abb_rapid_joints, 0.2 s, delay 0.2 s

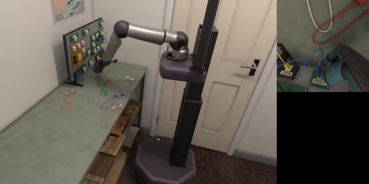R joints -16 80 -33 82 -123 13 9, 672 -214 940, 67 -74 -4, 2 8 -100, 2, tips 16 34 125, 18 57 127, 6 45 63, -10 43 55, -22 42 50. Torso joints 865. Base. Camera 144 1252 1667, 9 -84 -53, -99 -15 7
MoveAbsJ [-15.8,80.0,-33.0,81.6,-122.8,13.2,8.6], vmax, fine, tool0;
g_MoveTo 1.7;
Set_thumb [15.6,34.3,125.0];
Set_index [17.6,56.5,126.5];
Set_middle [6.4,45.3,62.8];
Set_ring [-9.9,43.5,55.4];
Set_little [-22.1,42.0,50.5];
Set_torso [865.3];
Set_base [0.0,0.0,0.0];

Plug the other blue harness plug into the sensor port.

MoveAbsJ [-6.9,75.4,-21.8,83.6,-137.3,20.8,15.4], vmax, fine, tool0;
g_MoveTo 0.0;
Set_thumb [18.6,50.3,120.0];
Set_index [19.1,40.2,120.4];
Set_middle [6.4,45.2,63.4];
Set_ring [-10.0,43.7,55.1];
Set_little [-21.8,42.0,50.5];
